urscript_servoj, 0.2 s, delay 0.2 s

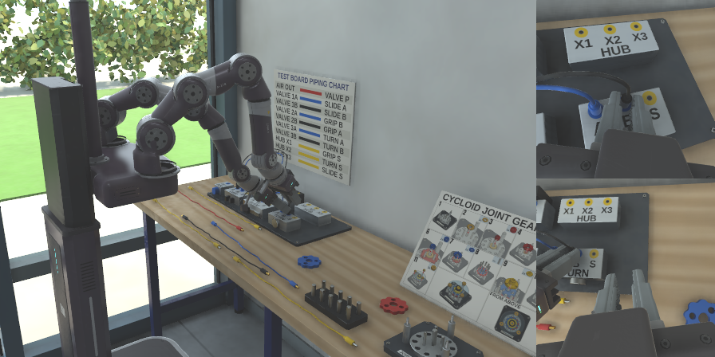R joints 22 41 17 117 -37 -36 5, 497 -282 902, 63 12 -76, 18 -98 0, 19. L joints -39 63 30 62 28 -26 -15, 561 -158 814, 69 -30 -66, -40 -92 0, 14. Torso joints 741. Base. Camera -545 -1552 1517, 56 76 -31, 81 -59 1
servoj([0.3853, 0.7156, 0.2915, 2.0399, -0.6420, -0.6234, 0.0896]) # right
rq_move(204) # right
servoj([-0.6806, 1.1052, 0.5173, 1.0862, 0.4834, -0.4526, -0.2640]) # left
rq_move(217) # left
set_torso([0.741])
set_base([0.000, 0.000, 0.0000])

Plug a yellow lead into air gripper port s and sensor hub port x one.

servoj([0.3813, 0.7111, 0.2922, 2.0438, -0.6383, -0.6144, 0.0835]) # right
servoj([-0.6814, 1.0964, 0.5231, 1.0946, 0.4815, -0.4565, -0.2612]) # left
rq_move(183) # left
set_base([0.000, 0.000, 0.0001])
